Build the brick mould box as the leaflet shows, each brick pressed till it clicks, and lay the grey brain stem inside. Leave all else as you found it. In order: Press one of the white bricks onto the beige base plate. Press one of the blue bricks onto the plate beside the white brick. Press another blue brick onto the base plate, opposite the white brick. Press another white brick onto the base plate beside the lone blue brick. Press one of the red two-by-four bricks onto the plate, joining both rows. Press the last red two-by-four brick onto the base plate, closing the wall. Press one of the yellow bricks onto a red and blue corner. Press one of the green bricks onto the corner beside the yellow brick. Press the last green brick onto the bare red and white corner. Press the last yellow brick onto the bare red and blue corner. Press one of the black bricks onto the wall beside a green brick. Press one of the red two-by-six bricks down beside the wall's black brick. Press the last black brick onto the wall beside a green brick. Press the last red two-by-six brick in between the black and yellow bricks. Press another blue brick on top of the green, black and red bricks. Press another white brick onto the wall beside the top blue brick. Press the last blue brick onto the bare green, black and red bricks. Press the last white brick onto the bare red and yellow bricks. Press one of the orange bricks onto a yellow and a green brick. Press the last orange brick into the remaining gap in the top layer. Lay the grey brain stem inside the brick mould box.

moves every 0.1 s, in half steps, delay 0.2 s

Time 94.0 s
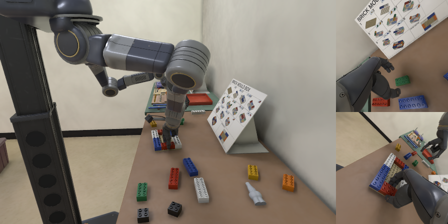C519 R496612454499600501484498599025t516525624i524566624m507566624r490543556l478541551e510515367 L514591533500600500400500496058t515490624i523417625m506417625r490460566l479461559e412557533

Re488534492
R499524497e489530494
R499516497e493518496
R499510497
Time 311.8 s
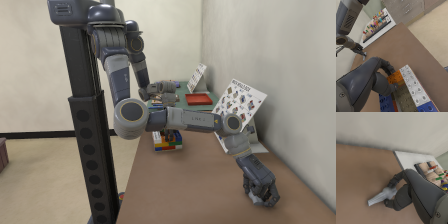C519 R566615371500600501565500424040t515514624i524560625m506577625r490542556l478542551e472549374 L496602453496600499484500599026t514474624i524433625m506433624r490457556l478458551e465571547

R496450504 Lt500503500i500497500m500497500
R493438509500494500500 L498492504t500503500i500496500m500496500
R489432515500488500500t501516498e489480479 L498482504t500512500i500489500m500488501r500501502l501502502
R480434525500480500500t501518498m500491498e478478475 L505470510t501513500i500487500m500487501r500502506l500501503
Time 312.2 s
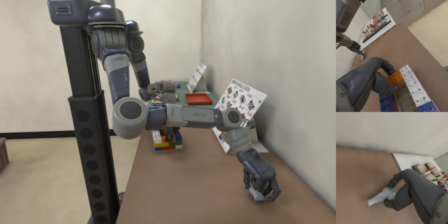C519 R565605372500600500567500426040t515514624i524560625m506577625r490543556l478542550e471547372 L496601453496600500484500599033t514478624i524430625m506430624r490457556l478458551e465571547

R472440536498472500500t501520497i498492498m500490498e471484478 L513464519t501510500r500501504l501502506
R469458544498466498500t501522496i498491497m500489497e465490482 L533470542r500501503
R467476548498462498500 L552480565500500498500i500498500m501498500r500500502l500500503
R467488550498462500500t502522496m500488497 L565490580l500500502
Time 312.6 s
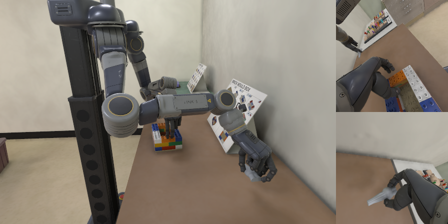C519 R561594378501600499578499438040t515515624i524561626m506578625r490543556l478542550e464543367 L498595456496600500485500599057t515490624i524418625m506418625r490459561l479460556e468570549

R465496550500462500500 L570494584500500498500r500500502l500500502
R465500548500462500500t502515498i499495498m500491498 L572494586500500496500r500500502e517478545
R465500548500462498500 L570494584r500500502e521476545
R465498546500460498500 L567494580502500498500r500500502e518478537
